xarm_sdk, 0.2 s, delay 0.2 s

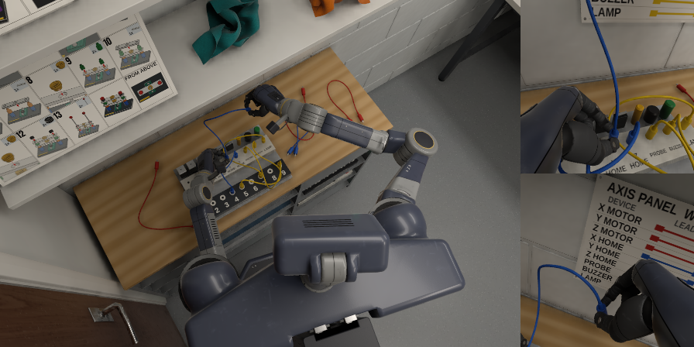R 570 -20 299, 22 45 -86, 91 22 35, 2, tips 16 35 124, 16 58 125, 7 45 63, -10 43 56, -22 42 51. L 520 88 84, 18 -64 -75, -97 -24 -3, 0, tips 15 -37 125, 16 -60 126, 7 -45 63, -10 -43 56, -22 -42 51. Base. Camera -8 133 1444, 31 -10 -95, -30 -96 1
right.set_servo_cartesian([570.5, -19.6, 298.7, 158.0, -21.4, 112.0])
right.set_gripper_position(14)
right.move_thumb(16.0, 35.2, 123.9)
right.move_index(16.0, 58.3, 125.0)
right.move_middle(6.5, 45.1, 63.0)
right.move_ring(-10.4, 43.0, 55.6)
right.move_little(-21.9, 42.1, 50.7)
left.set_servo_cartesian([520.3, 88.1, 84.4, -178.0, -41.3, -77.5])
left.set_gripper_position(3)
left.move_thumb(15.0, -37.0, 124.7)
left.move_index(15.5, -59.9, 125.5)
left.move_middle(6.6, -44.8, 62.9)
left.move_ring(-9.8, -43.0, 56.1)
left.move_little(-22.2, -41.6, 51.3)
base.move(0.0, 0.0, 0.0)

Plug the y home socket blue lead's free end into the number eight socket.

right.set_servo_cartesian([575.8, -9.4, 331.6, 149.3, -10.3, 104.7])
right.set_gripper_position(0)
right.move_thumb(17.3, 50.5, 118.8)
right.move_index(18.7, 43.6, 119.6)
right.move_middle(6.4, 44.6, 63.2)
right.move_ring(-10.2, 42.5, 55.8)
right.move_little(-21.5, 42.1, 50.8)
left.set_servo_cartesian([518.3, 100.4, 84.7, -178.0, -40.1, -77.5])
left.set_gripper_position(1)
left.move_thumb(15.3, -45.6, 122.4)
left.move_index(16.8, -51.6, 123.5)
left.move_middle(6.5, -44.9, 63.0)
left.move_ring(-9.9, -43.1, 55.8)
left.move_little(-21.9, -41.6, 51.6)
